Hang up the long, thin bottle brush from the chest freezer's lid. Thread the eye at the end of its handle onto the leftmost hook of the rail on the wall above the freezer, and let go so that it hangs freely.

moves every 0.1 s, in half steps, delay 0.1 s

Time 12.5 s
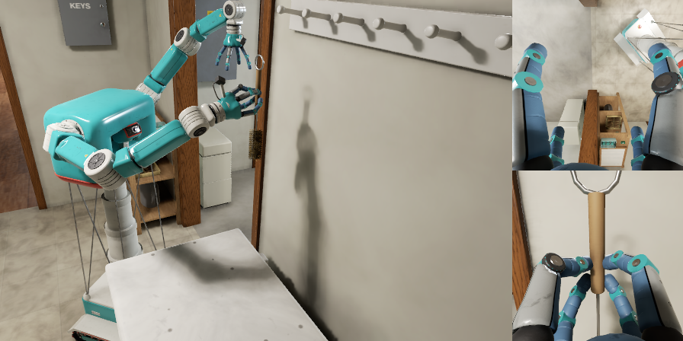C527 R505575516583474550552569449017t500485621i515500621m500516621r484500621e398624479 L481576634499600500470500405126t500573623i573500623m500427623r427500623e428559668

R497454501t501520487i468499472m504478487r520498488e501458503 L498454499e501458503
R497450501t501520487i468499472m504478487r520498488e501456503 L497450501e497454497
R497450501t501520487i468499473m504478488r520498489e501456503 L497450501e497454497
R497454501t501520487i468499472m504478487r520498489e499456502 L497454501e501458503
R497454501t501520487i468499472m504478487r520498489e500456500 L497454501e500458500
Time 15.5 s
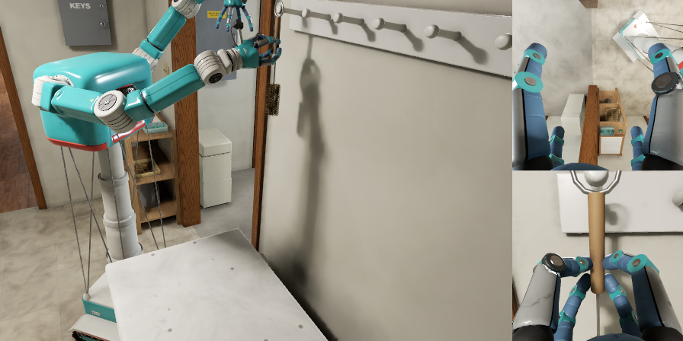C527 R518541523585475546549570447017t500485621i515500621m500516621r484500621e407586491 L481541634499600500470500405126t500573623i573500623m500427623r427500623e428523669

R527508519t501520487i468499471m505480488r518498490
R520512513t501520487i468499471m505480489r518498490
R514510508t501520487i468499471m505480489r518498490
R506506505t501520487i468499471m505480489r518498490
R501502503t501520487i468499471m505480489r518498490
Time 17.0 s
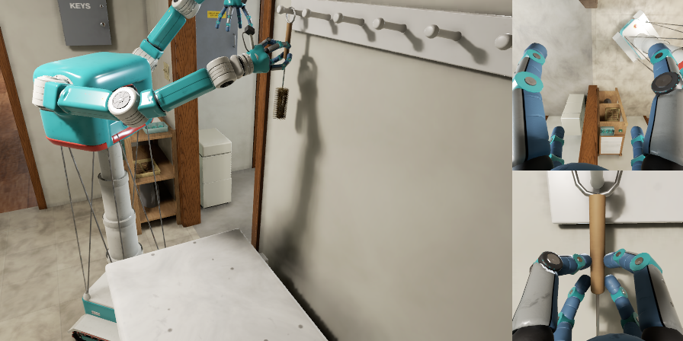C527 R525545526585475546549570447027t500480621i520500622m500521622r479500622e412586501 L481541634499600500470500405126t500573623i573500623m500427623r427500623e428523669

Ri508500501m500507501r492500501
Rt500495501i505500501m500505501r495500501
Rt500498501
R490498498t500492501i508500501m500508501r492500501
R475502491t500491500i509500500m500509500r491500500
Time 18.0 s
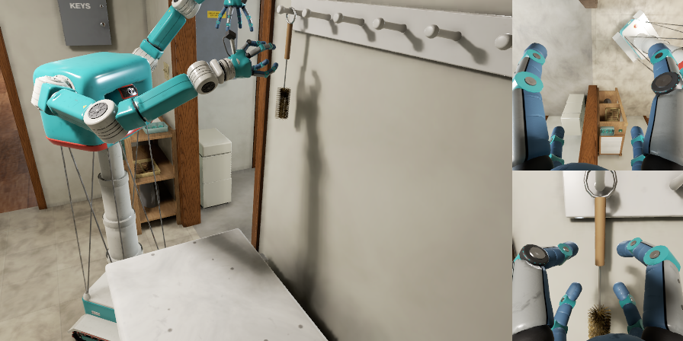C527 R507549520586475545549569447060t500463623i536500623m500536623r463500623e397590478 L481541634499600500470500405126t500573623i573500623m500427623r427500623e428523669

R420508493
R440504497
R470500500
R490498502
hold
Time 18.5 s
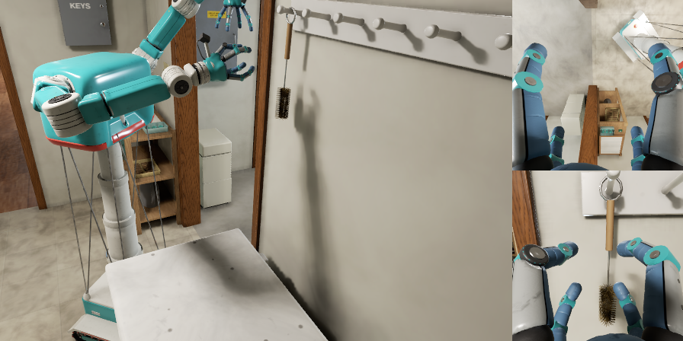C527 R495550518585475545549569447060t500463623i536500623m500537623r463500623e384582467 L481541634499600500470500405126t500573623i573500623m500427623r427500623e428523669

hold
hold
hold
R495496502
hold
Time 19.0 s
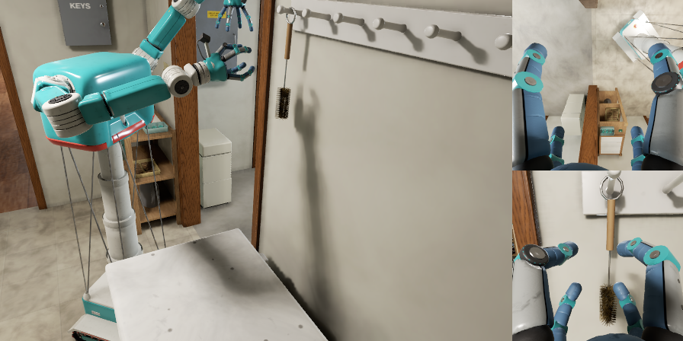C527 R495550518585475546549569447060t500463623i536500623m500537623r463500623e384582467 L481541634499600500470500405126t500573623i573500623m500427623r427500623e428523669

hold
hold
hold
hold
hold
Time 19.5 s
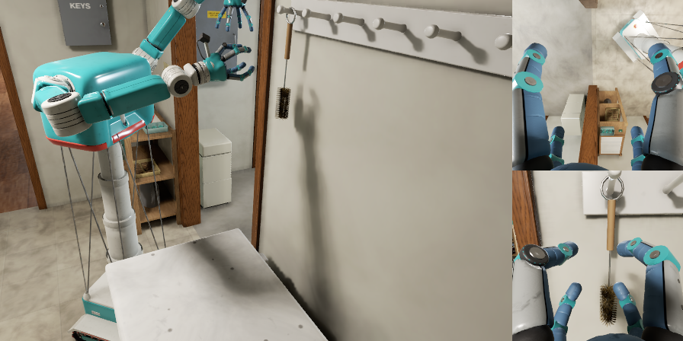C527 R495550518585475546549569447060t500463623i536500623m500537623r463500623e384581467 L481541634499600500470500405126t500573623i573500623m500427623r427500623e428523669

hold
hold
hold
hold
hold
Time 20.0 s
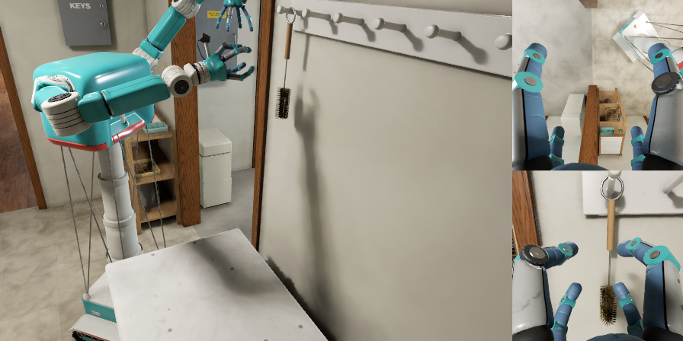C527 R495550518585475546549569447060t500463623i536500623m500537623r463500623e384581467 L481541634499600500470500405126t500573623i573500623m500427623r427500623e428523669

hold
hold
hold
hold
hold
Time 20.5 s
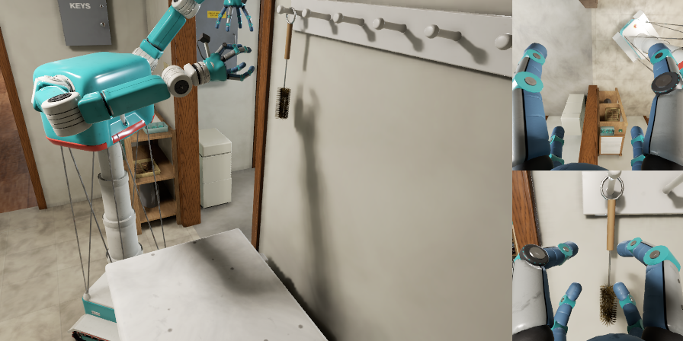C527 R495550518585475546549569447060t500463623i536500623m500537623r463500623e384581467 L481541634499600500470500405126t500573623i573500623m500427623r427500623e428523669

done
